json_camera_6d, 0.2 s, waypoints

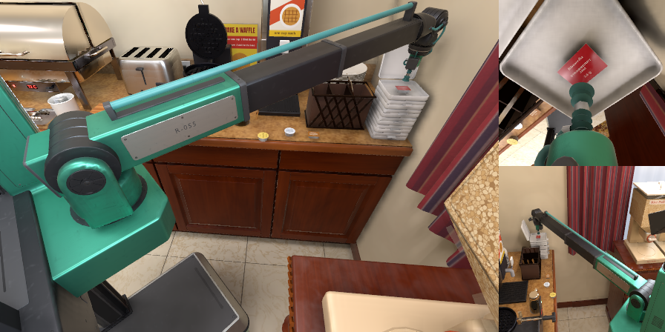R 578 -318 894, 3 72 69, 81 39 -44, 40. Camera 1474, 0 -73 -68
{"arm": {"position": [0.578, -0.318, 0.894], "rotation": [0.592, -0.573, 0.566, 0.805, 0.394, -0.443], "gripper": 0.040}}

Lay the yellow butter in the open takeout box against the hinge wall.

{"arm": {"position": [0.543, -0.324, 0.865], "rotation": [0.570, -0.649, 0.504, 0.812, 0.351, -0.466], "gripper": 0.040}}
